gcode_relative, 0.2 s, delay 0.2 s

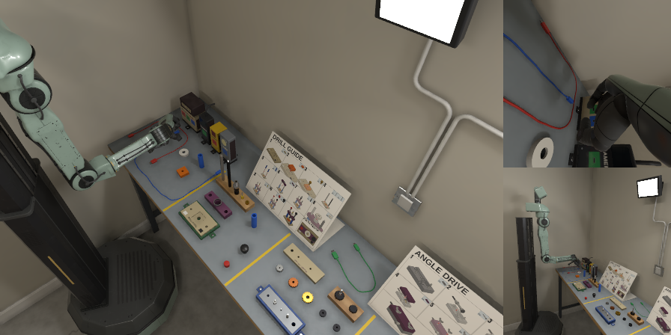R 465 353 79, 51 28 -81, -24 95 18, 12, tips 22 34 129, 24 79 130, 8 53 90, -14 48 80. Base. Camera 510 -985 1379, 15 62 -77, 97 -23 0

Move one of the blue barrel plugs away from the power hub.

G91 G1 X-0.9 Y23.4 Z-14.4 A-1.5 B-2.1 C3.5 S12.4
